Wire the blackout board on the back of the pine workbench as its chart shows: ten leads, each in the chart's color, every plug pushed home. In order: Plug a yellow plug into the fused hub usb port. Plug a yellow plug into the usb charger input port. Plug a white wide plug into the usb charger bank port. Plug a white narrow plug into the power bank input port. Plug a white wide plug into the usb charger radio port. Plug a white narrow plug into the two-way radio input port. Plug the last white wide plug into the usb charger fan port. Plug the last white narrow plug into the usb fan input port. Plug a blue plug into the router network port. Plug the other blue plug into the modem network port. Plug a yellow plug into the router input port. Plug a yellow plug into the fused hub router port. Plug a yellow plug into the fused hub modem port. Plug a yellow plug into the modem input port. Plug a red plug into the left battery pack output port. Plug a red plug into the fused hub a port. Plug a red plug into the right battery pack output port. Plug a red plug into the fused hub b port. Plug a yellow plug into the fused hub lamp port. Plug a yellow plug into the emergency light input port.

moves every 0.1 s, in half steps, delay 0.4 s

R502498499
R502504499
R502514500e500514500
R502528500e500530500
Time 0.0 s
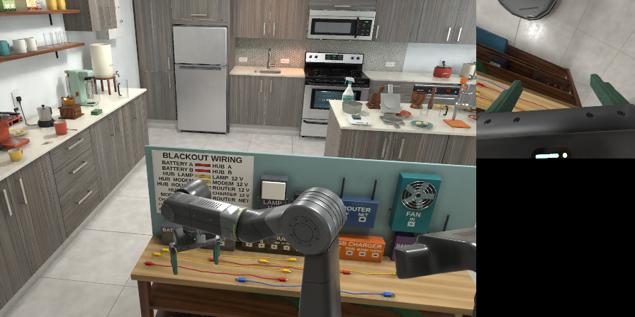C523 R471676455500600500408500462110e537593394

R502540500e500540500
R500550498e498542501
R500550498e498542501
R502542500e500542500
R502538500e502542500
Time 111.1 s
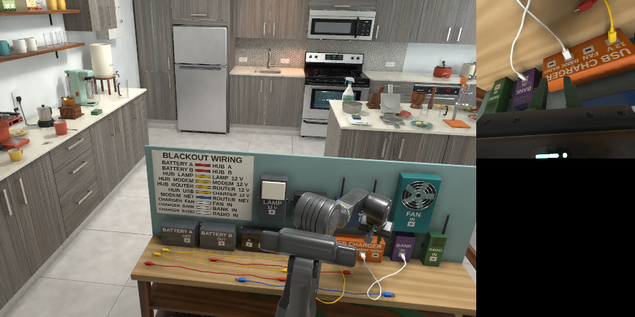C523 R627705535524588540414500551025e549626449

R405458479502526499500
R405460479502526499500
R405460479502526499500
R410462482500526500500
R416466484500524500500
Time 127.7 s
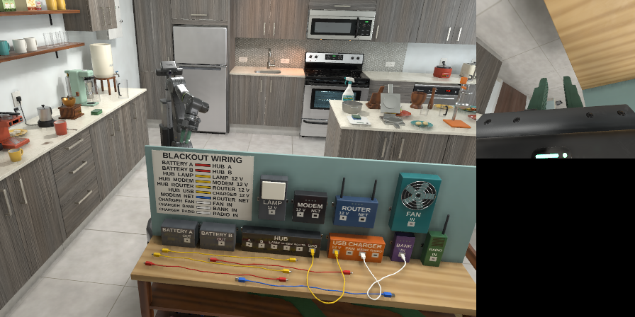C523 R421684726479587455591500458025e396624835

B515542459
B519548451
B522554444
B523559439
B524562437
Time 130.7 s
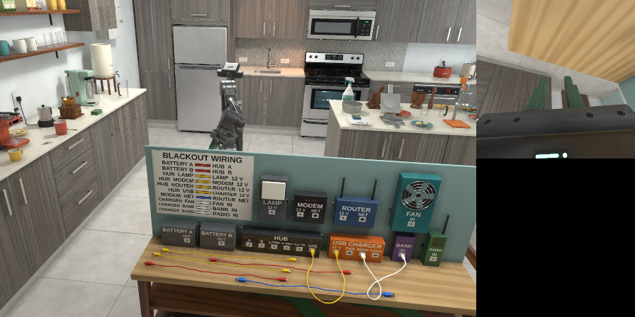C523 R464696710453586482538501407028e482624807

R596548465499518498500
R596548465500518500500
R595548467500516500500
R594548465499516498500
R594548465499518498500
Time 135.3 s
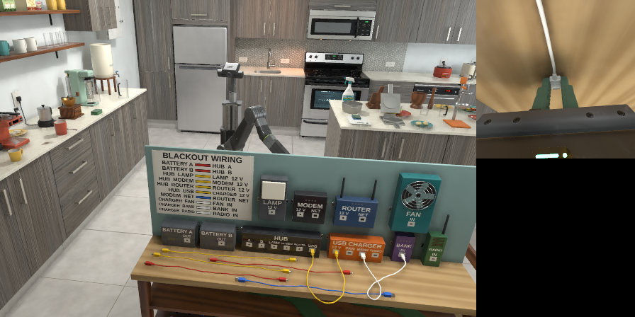C523 R529741685451587502496500400016e521648759

R463392523499486519500
R461392525499486519500
R461390525497484519500
R461390524498484521500
R461390524498486521500
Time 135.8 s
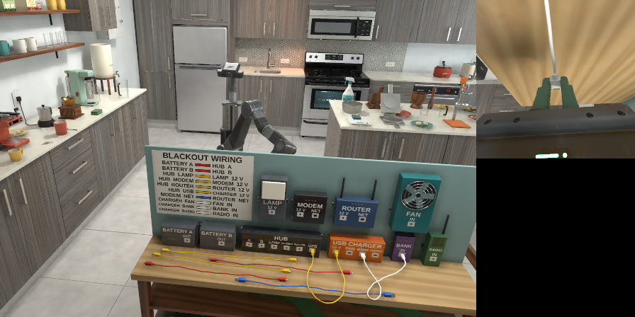C523 R525719688444583498503500400016e517641766

R461392524497486519500
R461392524495484520500
R461392524495484520500
R461392524495486520500
R458394527495486518500
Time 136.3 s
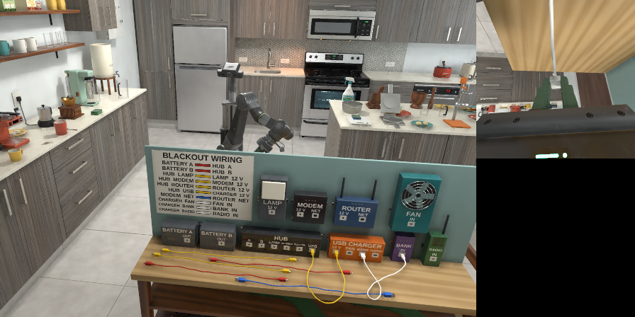C523 R514687694430570486519500402016e507632781

R452396530493484519500
R449398533493484519500
R447400534493484519500
R447402534493486519500
R449400533491486519500
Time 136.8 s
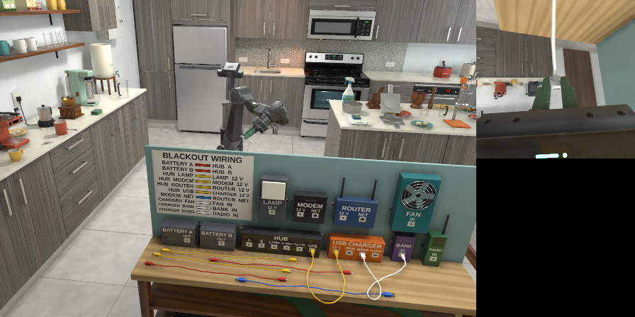C523 R504659701422556473533500405016e497627793

R449400533491484519500
R448400536490484517500
R448400536490484517500
R451402533488484518500
R452406530488486516500
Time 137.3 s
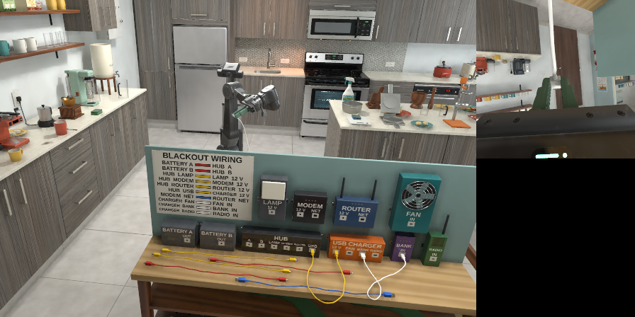C523 R490632710419540458546500411016e484624808

R456412529489488513500
R467432522493490510500
R479456514494492508500
R490480507
R497494503
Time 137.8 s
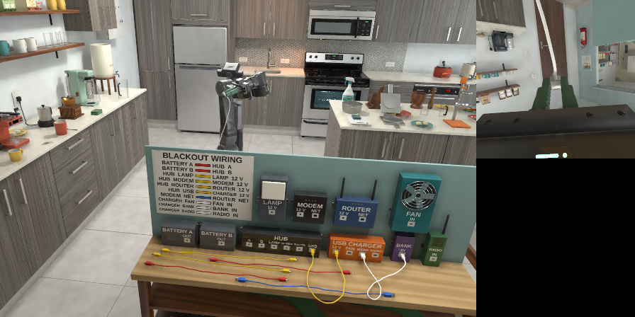C523 R477606718421524443558500419016e474624821

hold
hold
hold
hold
R499502498
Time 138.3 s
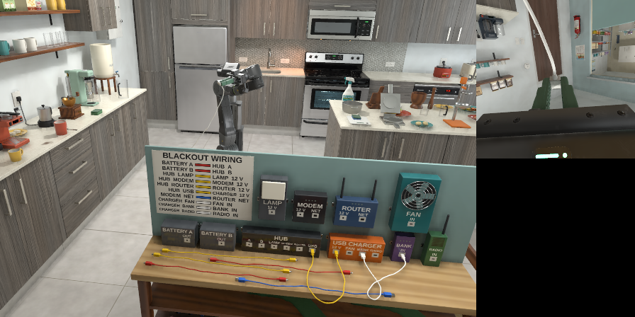C523 R473598721423518439562500422016e472625824

R501502498
hold
hold
hold
B500499501
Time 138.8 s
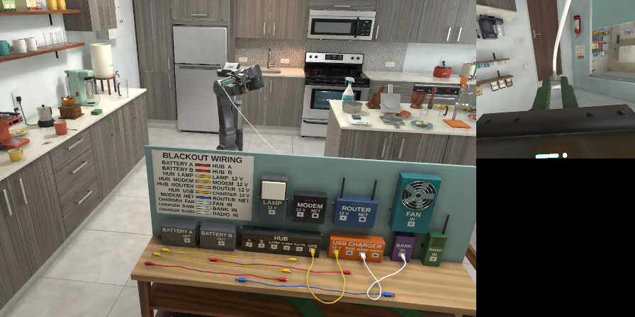C523 R473598721423518439562500422016e472625824

B498494506
B495485515
B492474525
B489464535
R494500501 B487456544
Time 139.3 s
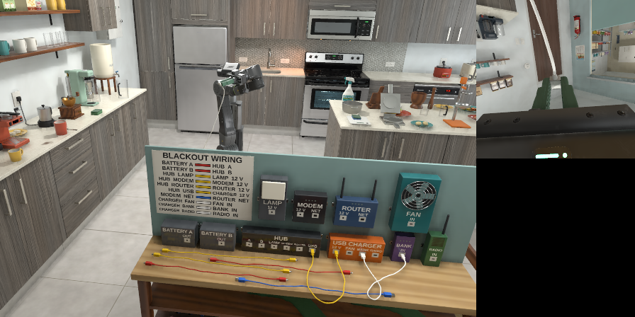C523 R474598721423518439562500422016e472624824

B485449552
B484442558
B483437562
B482435564
B482435565
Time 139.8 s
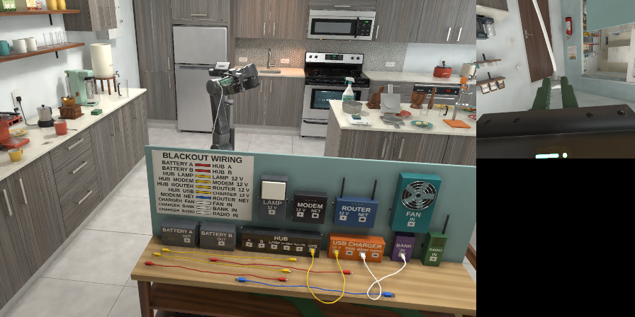C523 R470598726430518431570500428016e458625829

B482435565
B483437563
B484442558
B485448552
B486455545
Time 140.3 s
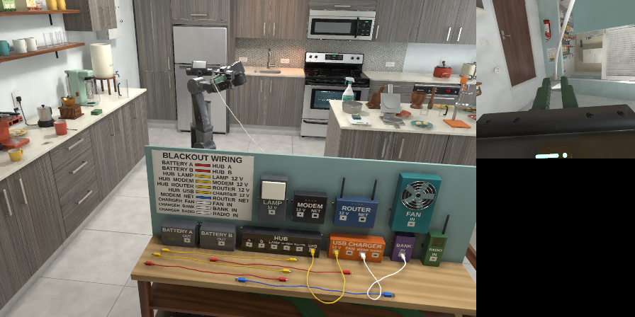C523 R461598738447518417584500446016e426624834

R502500499 B489463537
B492473528
B495483518
B497492508
B499493506
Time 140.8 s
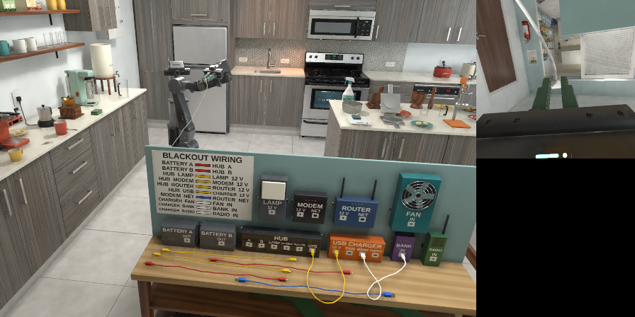C523 R450598746467518407594500466016e392625832

B499485514
B498473526
B498461536
B498452545
B498445553
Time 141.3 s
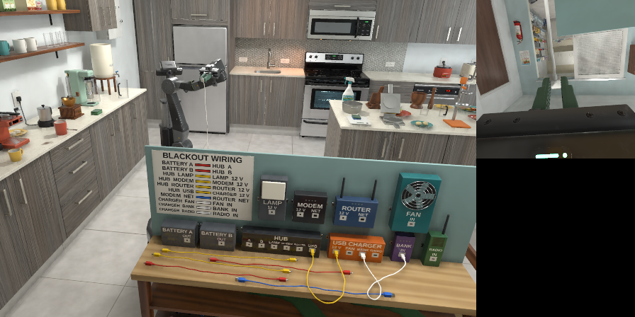C523 R448598747472518406596500471016e387624831

B498439559
B498435562
B498433564
B498433564
B498436561
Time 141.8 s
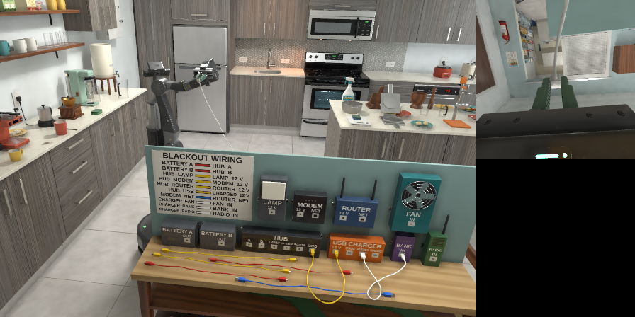C523 R440598746487518402599500487016e364625816

B498441557
B498447551
B498455543
B498464534
B498475524
